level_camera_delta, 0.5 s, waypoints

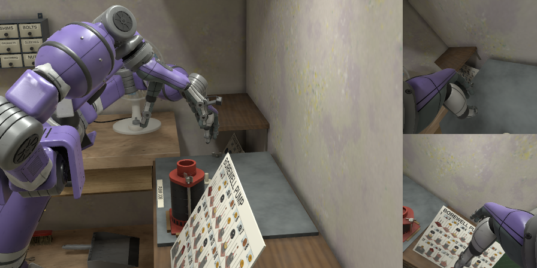R -67 314 989, 0 100 0, 99 0 10, 96, tips 15 -12 123, 21 106 124, 4 106 125, -13 107 122. L 15 566 1586, -1 100 0, -34 -1 -94, 26, tips 15 -26 124, 24 -68 125, 6 -67 126, -10 -40 66. Base. Camera 707, -1 33 94, 100 3 0

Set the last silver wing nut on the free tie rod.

R500500500 L521566639501476500499t500500500i500500500r500500500 B500500500
